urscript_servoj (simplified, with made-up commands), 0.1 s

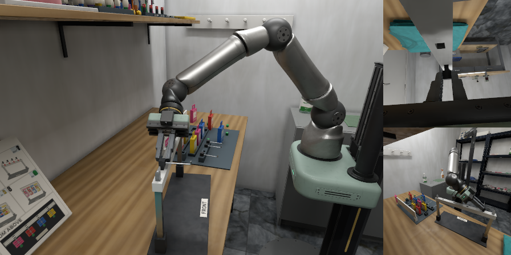R joints -27 38 4 85 66 56 71, 519 472 263, -13 82 -55, -99 -16 0, 15. Torso joints 519. Base. Camera 306 994 573, 24 -89 -38, -96 -26 1
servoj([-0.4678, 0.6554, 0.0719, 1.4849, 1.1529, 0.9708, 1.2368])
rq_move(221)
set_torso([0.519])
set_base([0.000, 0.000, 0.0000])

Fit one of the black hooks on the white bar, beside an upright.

servoj([-0.4635, 0.6694, 0.0782, 1.4942, 1.1628, 0.9601, 1.2129])
rq_move(255)
